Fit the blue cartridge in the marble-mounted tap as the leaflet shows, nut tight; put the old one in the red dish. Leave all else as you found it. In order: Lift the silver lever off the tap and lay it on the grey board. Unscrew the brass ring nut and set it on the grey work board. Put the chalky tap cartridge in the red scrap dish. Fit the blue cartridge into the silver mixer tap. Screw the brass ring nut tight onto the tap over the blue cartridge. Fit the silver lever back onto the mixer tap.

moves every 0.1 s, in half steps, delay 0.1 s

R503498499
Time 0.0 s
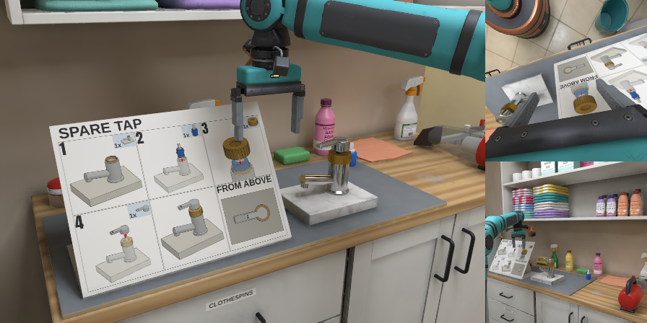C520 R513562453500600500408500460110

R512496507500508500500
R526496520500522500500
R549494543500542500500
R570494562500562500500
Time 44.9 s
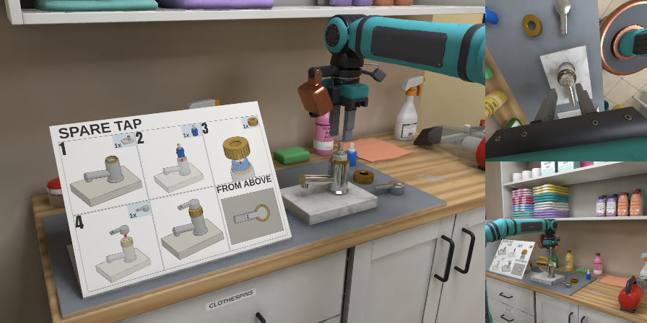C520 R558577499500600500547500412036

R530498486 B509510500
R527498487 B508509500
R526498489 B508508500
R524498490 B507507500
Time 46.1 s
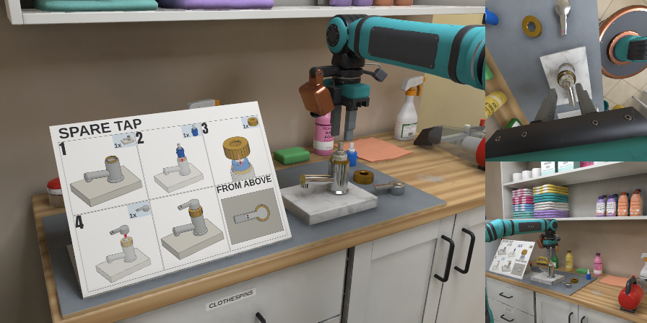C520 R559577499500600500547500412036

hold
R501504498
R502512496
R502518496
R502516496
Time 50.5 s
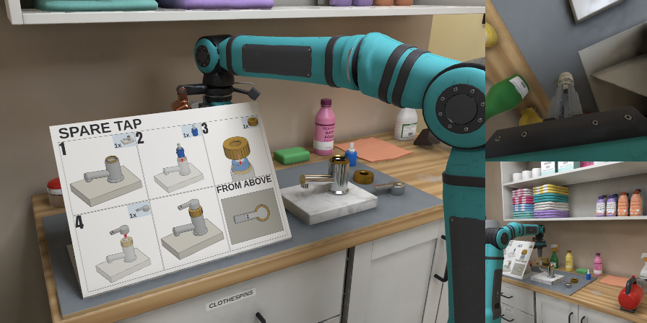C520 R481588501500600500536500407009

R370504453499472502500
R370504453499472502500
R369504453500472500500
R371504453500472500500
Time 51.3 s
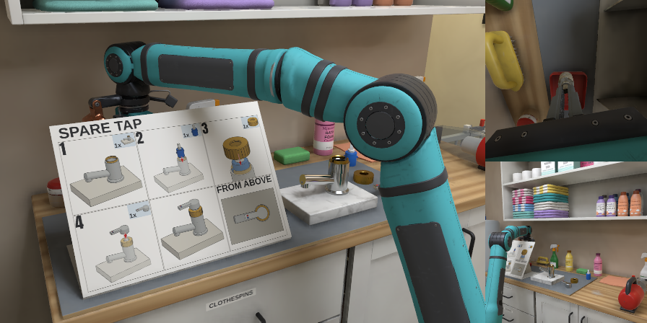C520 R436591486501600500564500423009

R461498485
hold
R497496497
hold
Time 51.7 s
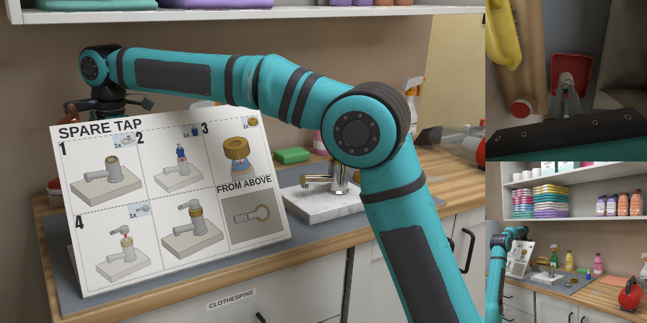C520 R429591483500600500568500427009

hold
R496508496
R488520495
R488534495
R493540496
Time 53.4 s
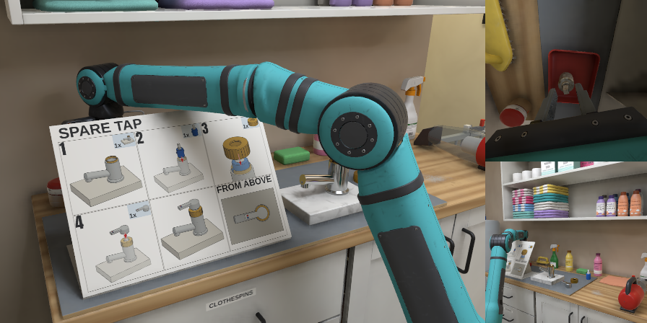C520 R427601483500600500568500427036

R542468520500496500500
R571474533500492500500
R598484548500490500500
R614490554500488500500
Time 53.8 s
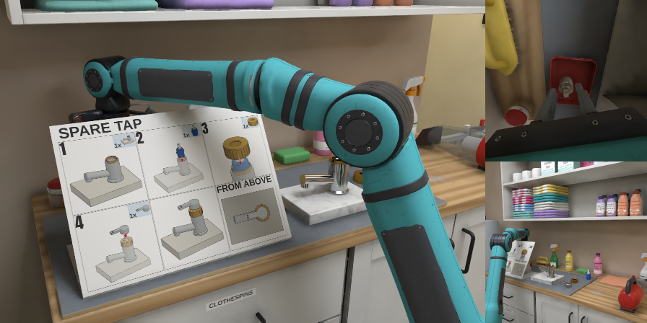C520 R434597486500600500570500429036

R619494559500488500500
R622494560500486500500
R621494559500486500500
R621496560501486499500
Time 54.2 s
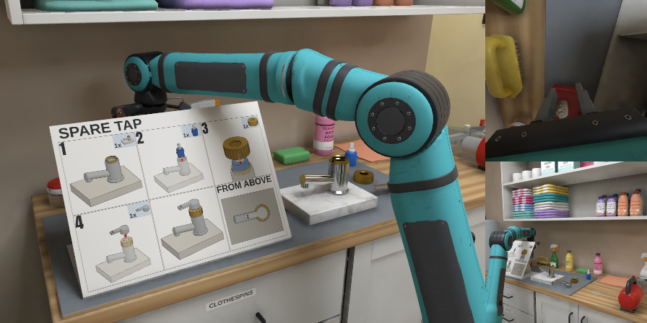C520 R454596496499600500575500434036

R623496561502488499500
R622498560502488499500
R622496561500488500500
R622498561500486500500
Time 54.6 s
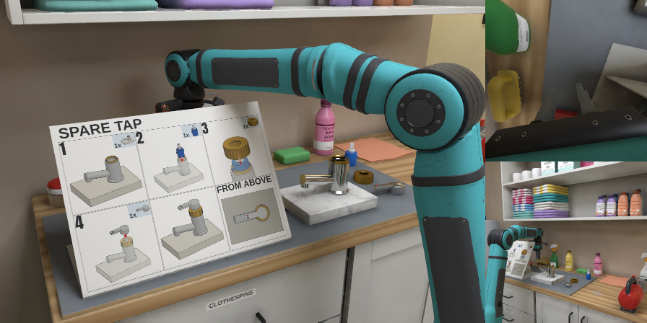C520 R474596507500600500580500440036

R622496562502486499500
R623498560502486499500
R622496560502488499500
R621498560502488499500
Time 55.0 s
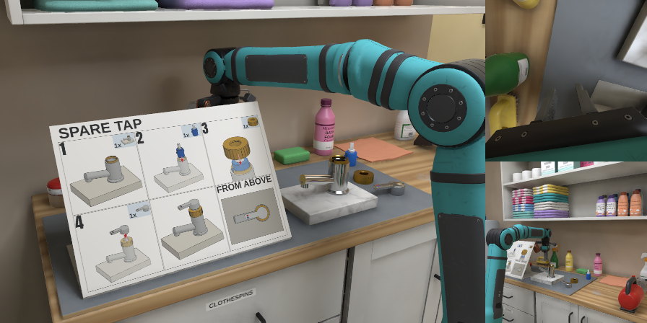C520 R495596517499600500585501447036

R622498561501488497500
R622498561501486497500
R622498562499486498500
R622496562500486500500
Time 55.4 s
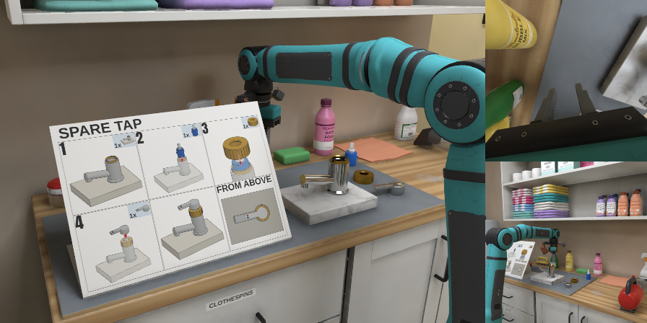C520 R515596528500600500589500454036

R621496562502488499500
R621498562502488499500
R621498561501488497500
R621498561501486497500
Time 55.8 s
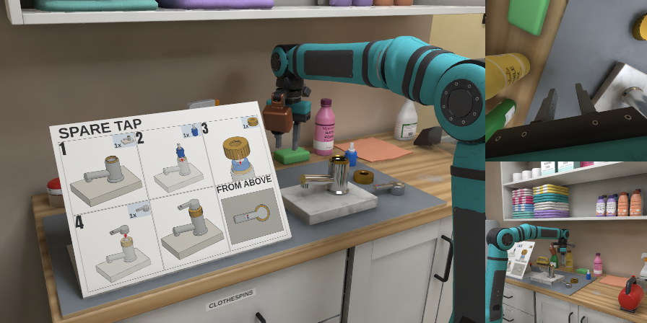C520 R536596539499600500592501461036

R621498562501486497500
R620498560502486499500
R621500562500488500500
R620500560500488500500
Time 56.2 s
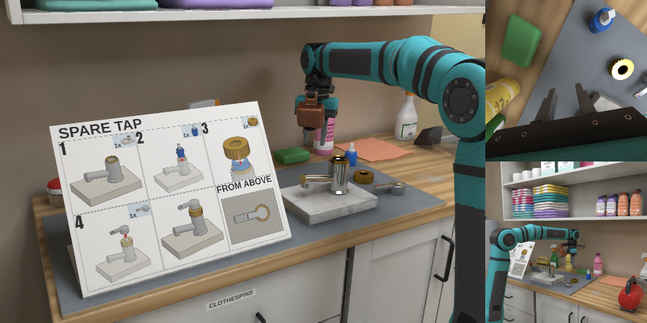C520 R556596549499600500595501469036

R618502559499488498500
R609506557501488498500
R590508545501490498500
R565508535501492498500
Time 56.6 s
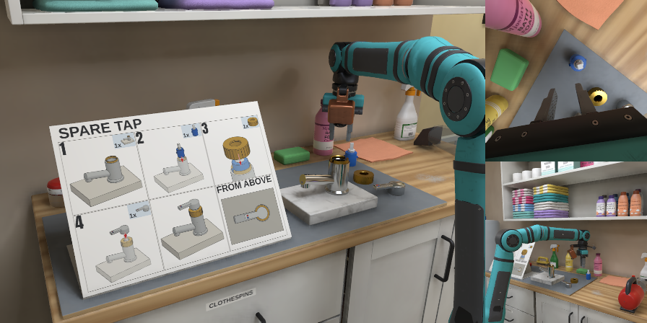C520 R576597559499600499597501475036

R537504518
hold
hold
hold
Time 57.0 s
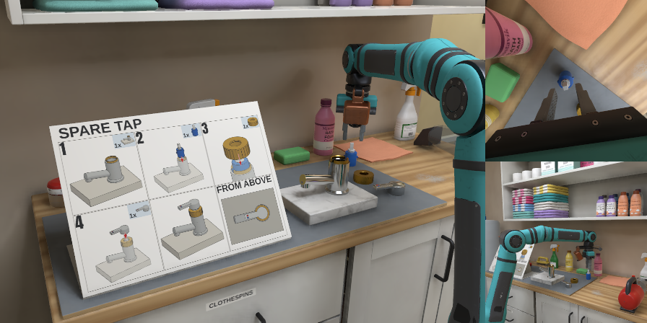C520 R582599563500600500598500478036

hold
hold
R498498498
R496498499
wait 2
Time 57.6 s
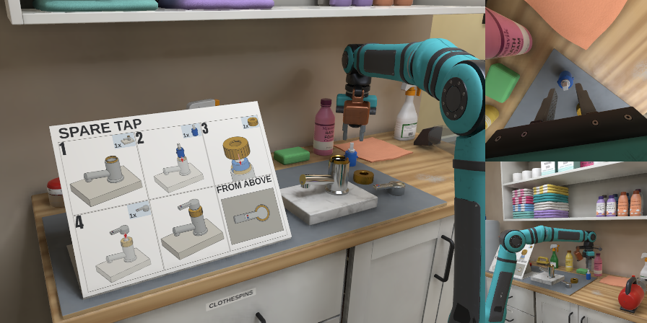C520 R582599563500600500598500478036

hold
R500512498500496500500
R500528498500494500500
R500538498500492500500
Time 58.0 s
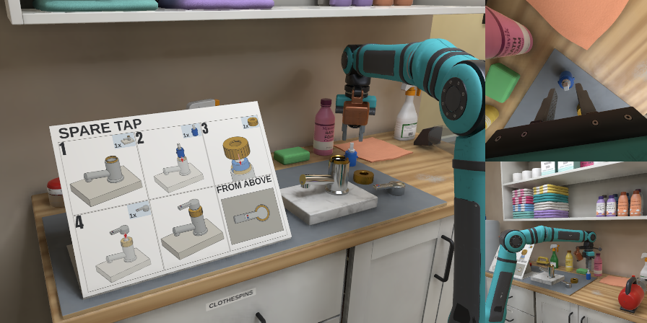C520 R582601563500600500598500480036

R500534498
R499520496
hold
hold
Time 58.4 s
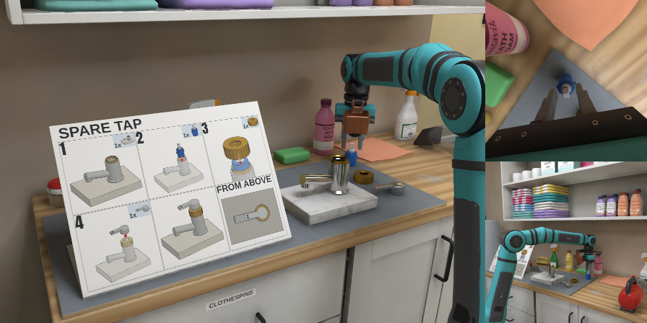C520 R582605563500600500598500482036

hold
R500498498500500500464
hold
hold
hold
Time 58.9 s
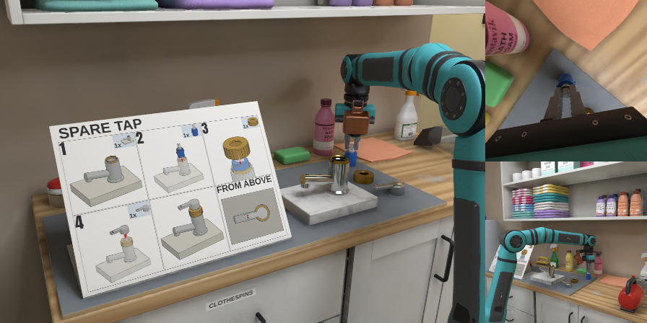C520 R582605563500600500598500482009

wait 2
R500488498
R499472496
R495456485502514500500
R489448465502534500500
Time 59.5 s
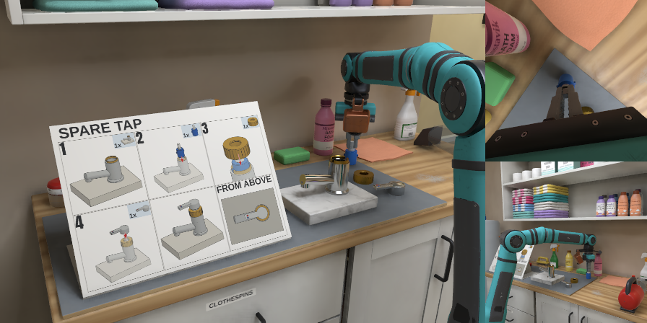C520 R582602563500600500598500480009

R482446438500564500500
R475448413500590500500
R470448396501608502500
R466448386501616502500
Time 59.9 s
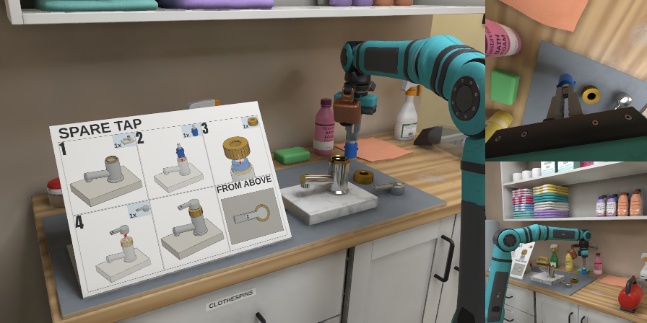C520 R578594550500600500579500439009

R466448385498618501500
R466448386499620501500
R466446389499620502500
R464444391500620500500
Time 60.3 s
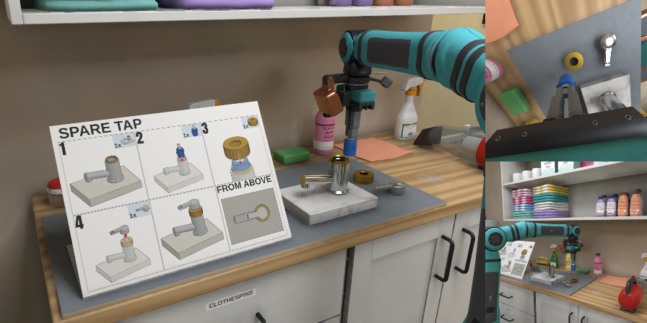C520 R572585531500600500520500402009

R461440394500620500500
R459440397500620500500
R456446397500618502500
R453460398501616502500
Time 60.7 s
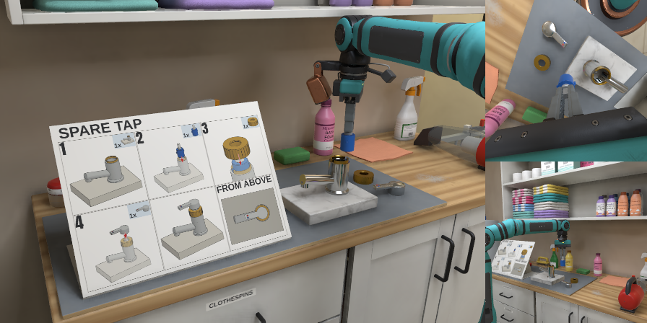C520 R565576514501600500452501412009

R456478408499604503500
R465494423498584501500
R476502449499556501500
R488504472500530500500
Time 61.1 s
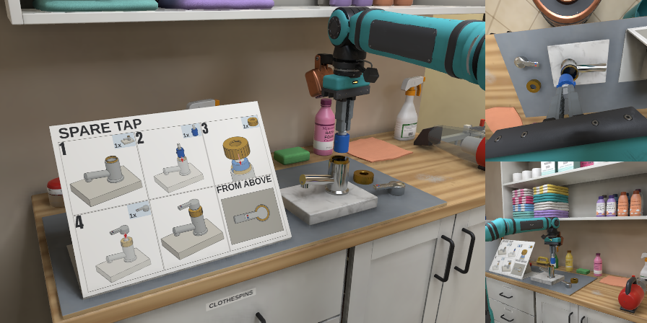C520 R559574500500600500414500449009

hold
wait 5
R503496499
hold
hold
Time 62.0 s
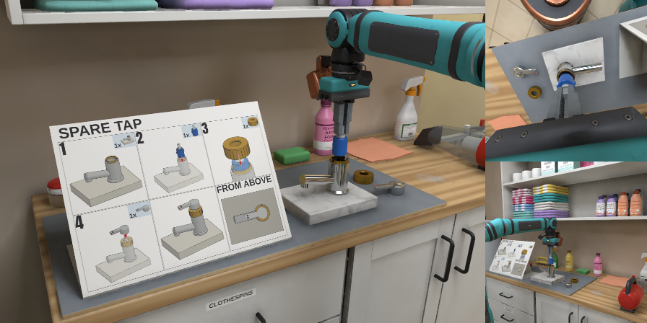C520 R558574499500600500412500453009

hold
R502504496
R502510496
R503516495
R502516496
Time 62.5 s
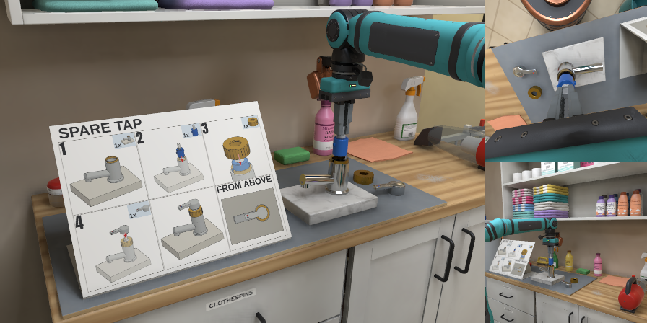C520 R559575499500600500412500453009

R502516496
R501514498
R501510498
hold
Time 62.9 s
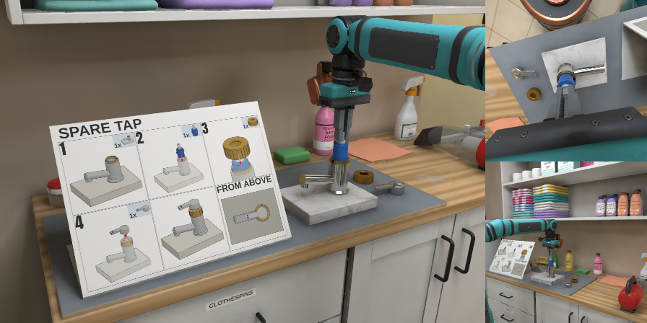C520 R559578499500600500412500453009

hold
hold
R501506498
R501516498
R501524498
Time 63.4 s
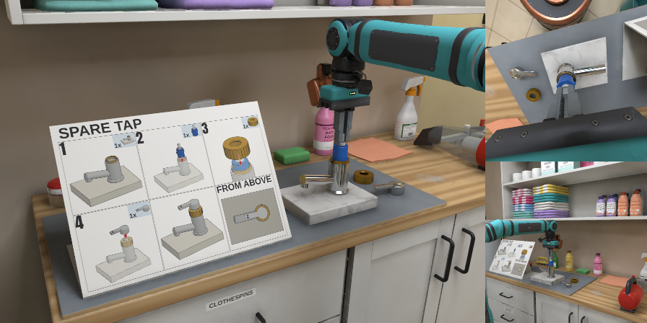C520 R559579499500600500412500453009

R501526498
R501522498
R501518498
hold
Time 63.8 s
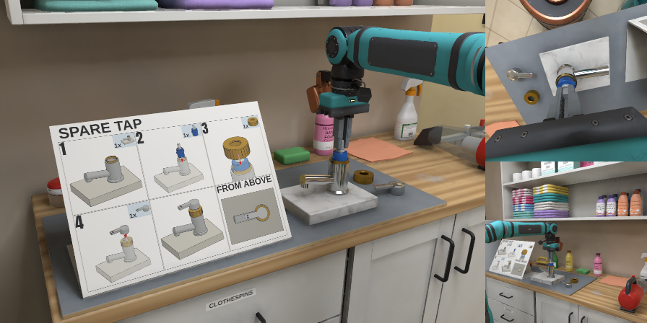C520 R559584499500600500412500453009

hold
hold
R501504498498500499519
hold
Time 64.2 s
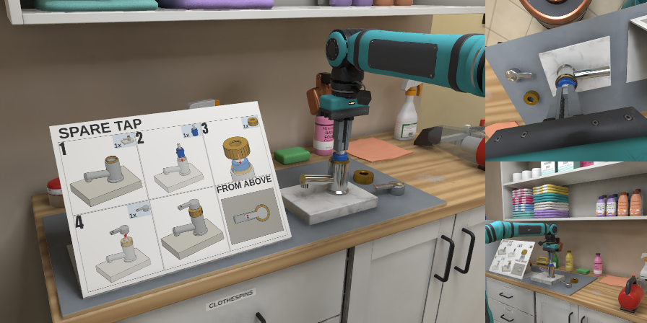C520 R559584499500600500412500453015

hold
hold
R502488496502500501540
R501474498502500501540
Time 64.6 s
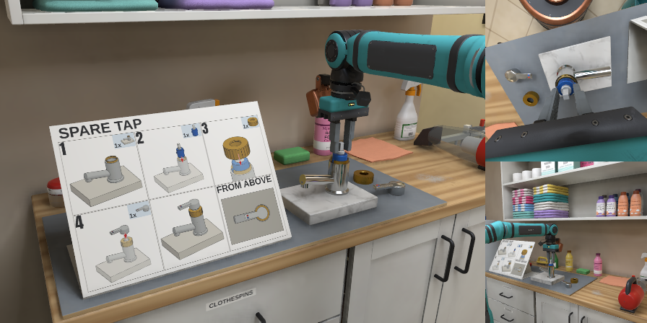C520 R559585499500600500412500453049

R502464505500498500525
R501466519500494500500
R503480538500488500500
R507498558500482500500
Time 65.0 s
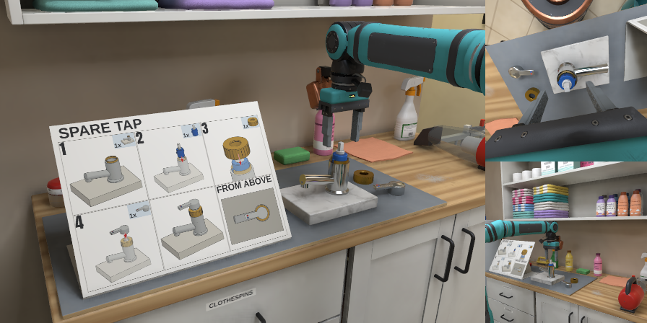C520 R559580501500600500413500451074

R515520575500470500500
R526542588500458500500
R542558585500446500500
R554568577500436500500
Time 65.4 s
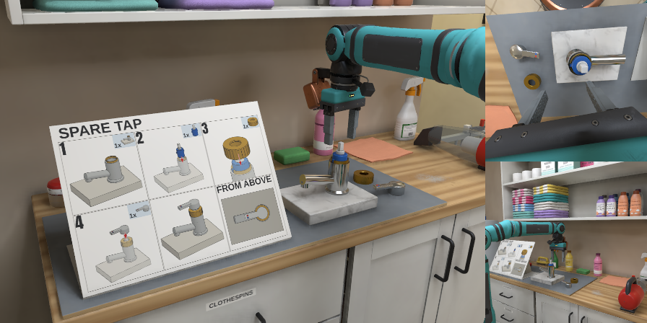C520 R563586515500600500426500433074

R565576562500428500500
R571580554501422501500
R573582546503422500500
R570576543502426499500
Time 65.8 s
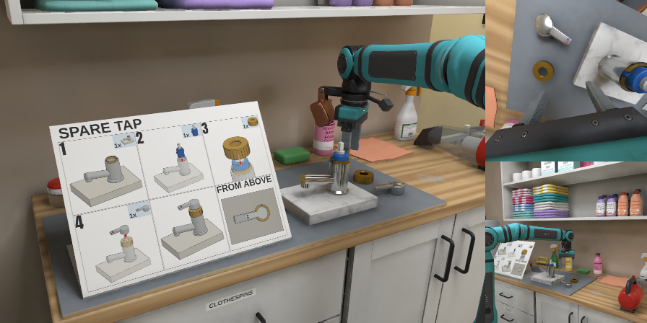C520 R574599526499600500462499408074

R562566535502436499500
R548552528502450499500
R532534516502466500500
hold
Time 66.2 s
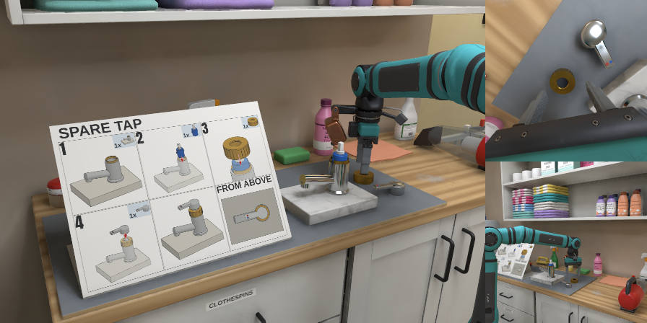C520 R583610531499600500493500400074

R506502502500494498500
hold
hold
hold
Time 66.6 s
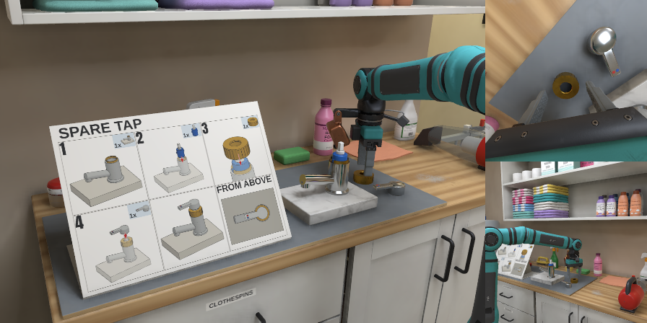C520 R584610532500600500496500400074

R500514498
R500530498
R500542498
R500538498
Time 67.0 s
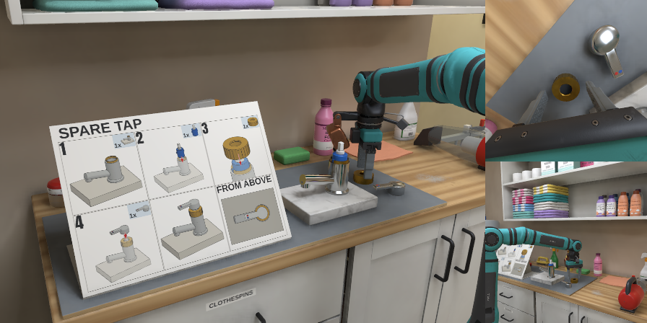C520 R584614532500600500496500400074

R500524498
hold
hold
hold
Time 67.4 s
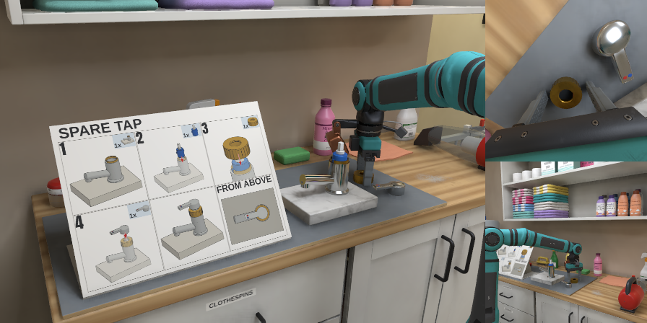C520 R584618532500600500496500400074

R500498498500500500460
R500498498500500500460
R500498498500500500460
R500498498500500500460
R500494498500500500490
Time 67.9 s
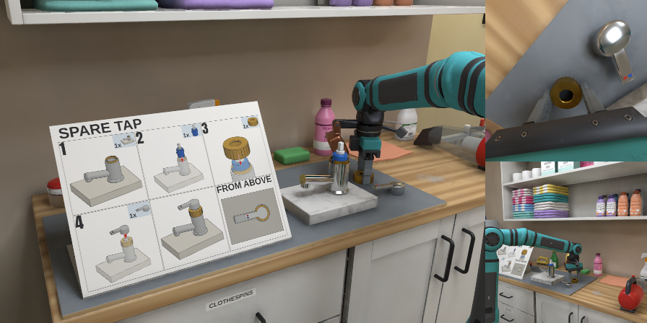C520 R584618532500600500496500400052

R500478498500500500490
R498458494500496500490
R487432482500484500500
R475412467500468500500
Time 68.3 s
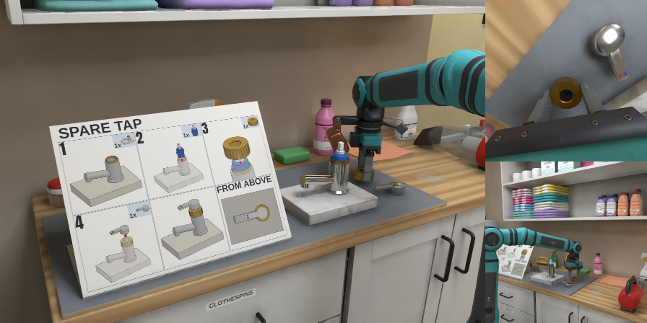C520 R583612531500600500499500400052

R461398451500452500500
R454392438500442500500
R449392432500436500500
R447394430500434500500
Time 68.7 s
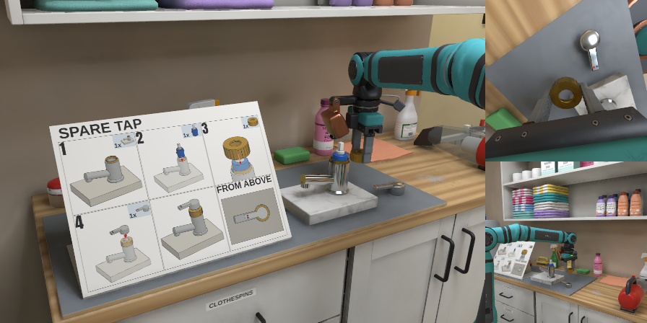C520 R576595522500600500529500404052

R445398427499432502500
R441406423499432502500
R439426419499430502500
R438446417500432500500
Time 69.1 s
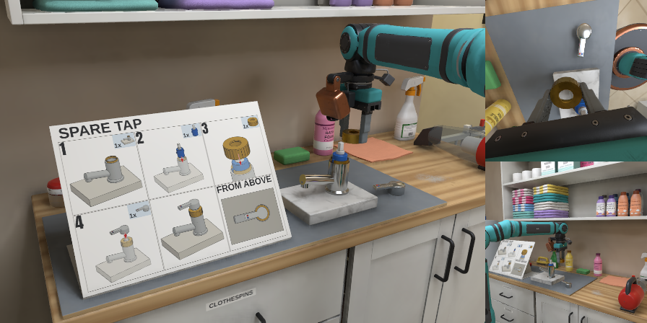C520 R567579510500600501565501424052

R447472426498442499500
R460492441500456500500
R477502465498474501500
hold
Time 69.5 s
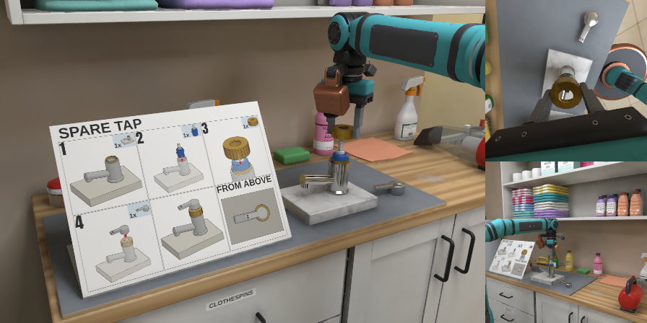C520 R559576499500600501584500445052

hold
hold
R501514497
R501530497
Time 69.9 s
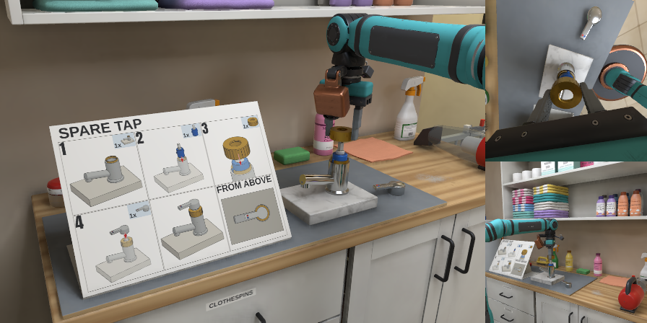C520 R559577499500600500585500447052

R502548499
R500550500
R502546499
R499536498
